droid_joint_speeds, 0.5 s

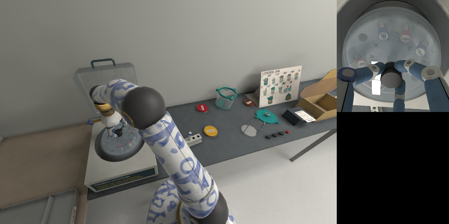R joints -34 34 -3 85 2 62 56, 504 270 188, 0 -1 -100, 90 -43 0, 26, tips 0 -22 146, 18 1 145, -10 21 145. Torso joints 584. Base. Camera 19 130 770, 68 -20 -71, -28 -96 0

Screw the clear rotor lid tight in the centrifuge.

[-0.25, 0.01, -0.37, 0.01, 0.23, 0.01, 1.55, 0.96, 0.002, 0.002, 0.000, 0.002, 0.001, 0.001, 0.000, 0.000, 0.000, 0.000, 0.000, 0.000, -0.002]
